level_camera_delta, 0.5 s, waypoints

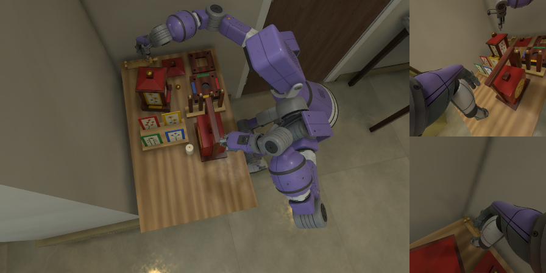R -267 1017 781, -17 98 -13, -67 -2 74, 24, tips 15 27 124, 24 66 125, 6 66 125, -10 40 66. L 137 897 290, 0 100 1, 96 1 -29, 60, tips 15 -9 124, 24 -84 126, 7 -84 125, -10 -40 66. Base. Camera 1997, 2 94 34, 100 -3 0

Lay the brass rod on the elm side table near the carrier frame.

R464658612493562509500t500500500m500500500r500500499 L500500500500500500499t500500500i500500500m500500500r500500499
